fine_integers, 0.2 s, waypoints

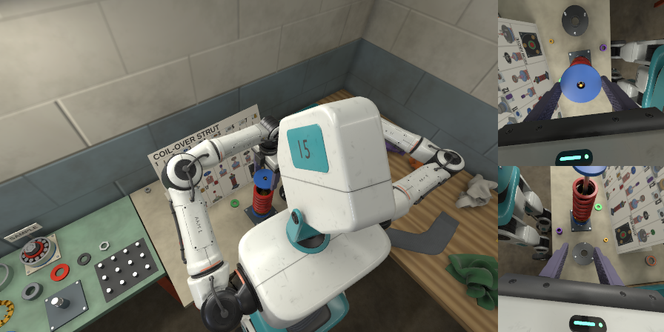R 357 -315 1032, 7 57 -82, 99 -12 0, 56. L 375 -94 1064, 0 0 -100, -99 -10 0, 89. Base. Camera -60 246 1856, 52 -31 -80, -50 -87 2
35709,-31497,103151,-19997,-17711,-6259,5629,37542,-9389,106422,23296,-21004,25,8869,0,0,0

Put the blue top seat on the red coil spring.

35697,-31508,103149,-19996,-17709,-6262,5629,37537,-9382,104606,23291,-21000,29,7767,-1,-3,0
